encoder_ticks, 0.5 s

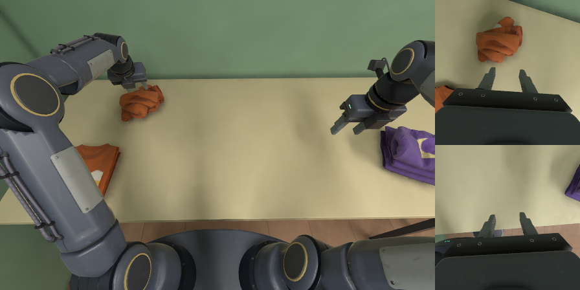R joints 18 -3 7 99 -18 70 -9, 389 -356 272, 17 0 -99, 0 -100 0, 53. L joints -3 34 -7 70 -24 49 16, 651 305 212, 44 10 -89, 21 -98 0, 52. Torso joints 477. Base. Head 0 54. Camera 45 0 680, 58 0 -81, 0 -100 0
2258,2015,2132,3179,1842,2847,1948,53,2018,2437,1965,2849,1772,2606,2235,52,477,0,0,2048,2047,2666

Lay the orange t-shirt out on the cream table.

2258,2014,2132,3179,1842,2847,1948,53,2112,2634,1996,2580,1820,2651,2138,52,477,0,0,2048,2046,2666
